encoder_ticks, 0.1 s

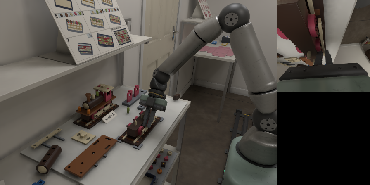R joints 7 25 3 118 46 50 52, 482 99 64, -1 57 -82, -100 -1 1, 10. Torso joints 454. Base. Camera 165 837 591, 40 -81 -43, -89 -46 4
2123,2338,2087,3385,2567,2619,2642,10,454,0,0,2048

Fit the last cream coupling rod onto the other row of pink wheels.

2124,2333,2085,3384,2564,2624,2645,10,454,0,0,2048
